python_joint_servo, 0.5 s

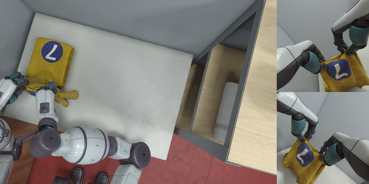R joints 79 13 -46 129 16 -104 47, 647 96 1079, 30 14 -94, 92 23 33, 1, tips 25 48 152, 33 70 154, 6 70 153. L joints 58 13 3 136 23 -107 9, 658 214 1081, 33 -10 -94, -93 12 -34, 3, tips 18 -49 152, 28 -71 154, 5 -73 155. Torso joints 421. Base. Camera 649 -268 2134, 8 1 -100, 21 -98 0
right.servo_j([1.373, 0.231, -0.804, 2.244, 0.274, -1.816, 0.820])
right.gripper.move(0.001)
right.move_thumb(0.025, 0.048, 0.152)
right.move_index(0.033, 0.070, 0.154)
right.move_middle(0.006, 0.070, 0.153)
left.servo_j([1.011, 0.233, 0.050, 2.381, 0.401, -1.869, 0.154])
left.gripper.move(0.003)
left.move_thumb(0.018, -0.049, 0.152)
left.move_index(0.028, -0.071, 0.154)
left.move_middle(0.005, -0.073, 0.155)
torso.move(0.421)
base.move(0.000, 0.000, 0.000)

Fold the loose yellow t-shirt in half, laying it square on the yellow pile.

right.servo_j([1.431, 0.219, -0.885, 2.217, 0.298, -1.809, 0.890])
right.gripper.move(0.000)
right.move_thumb(0.025, 0.078, 0.139)
right.move_index(0.029, 0.049, 0.145)
right.move_middle(0.007, 0.061, 0.149)
left.servo_j([0.984, 0.313, 0.096, 2.390, 0.479, -1.857, 0.189])
left.gripper.move(0.000)
left.move_thumb(0.026, -0.079, 0.138)
left.move_index(0.029, -0.050, 0.145)
left.move_middle(0.006, -0.060, 0.149)
